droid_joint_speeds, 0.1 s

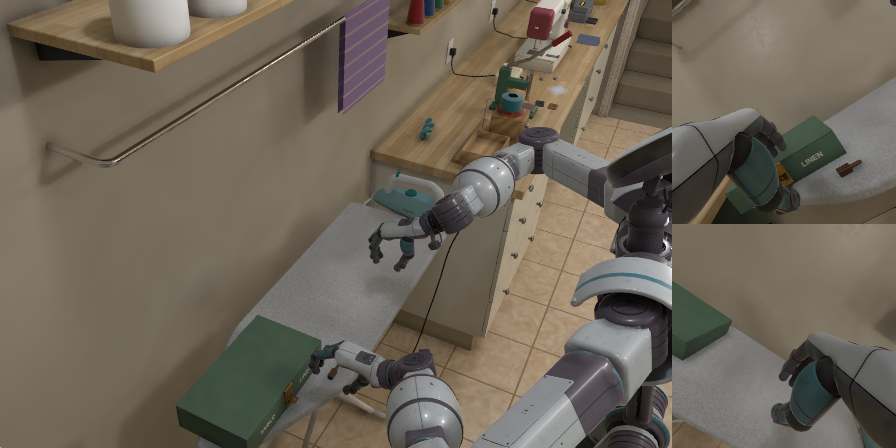R joints 86 46 -86 128 32 -83 82, 619 -75 1080, 18 0 -98, 98 3 17, 40, tips 21 28 153, 30 88 155, 6 88 155. L joints 84 74 -109 133 -13 -61 102, 584 290 995, 50 1 -87, -87 -2 -50, 67, tips 21 -14 153, 29 -102 155, 6 -100 154. Torso joints 553. Base. Camera 93 1224 2210, 38 -72 -59, -88 -48 2

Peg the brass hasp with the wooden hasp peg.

[0.00, 0.00, 0.00, 0.00, 0.00, 0.00, 0.00, 0.66, 0.000, 0.000, 0.000, 0.000, 0.000, 0.000, 0.000, 0.000, 0.000, 0.00, 0.00, 0.00, 0.00, 0.00, 0.00, 0.00, 0.38, 0.000, 0.088, -0.008, -0.032, -0.051, -0.007, 0.010, 0.174, -0.215, 0.000, 0.000, 0.000, 0.00]
